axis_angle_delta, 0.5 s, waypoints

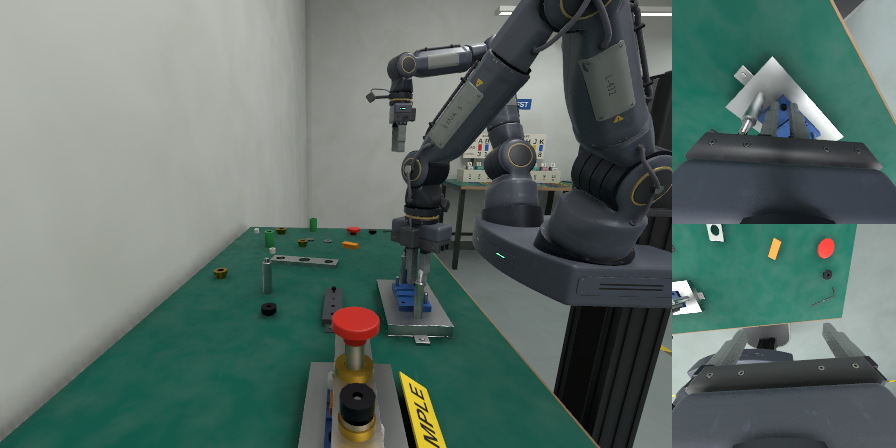R 391 -213 313, 0 0 -100, 0 -100 0, 110. L 394 169 52, 0 0 -100, -68 73 0, 15. Base. Camera 540 787 314, 3 -97 -23, -100 -4 1

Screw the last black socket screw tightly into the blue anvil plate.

right position: 0.0 0.0 0.0; rotation: -0.02 -1.00 -0.06 0.1
left position: 0.7 0.0 6.1; rotation: 0.00 -0.02 1.00 6.1
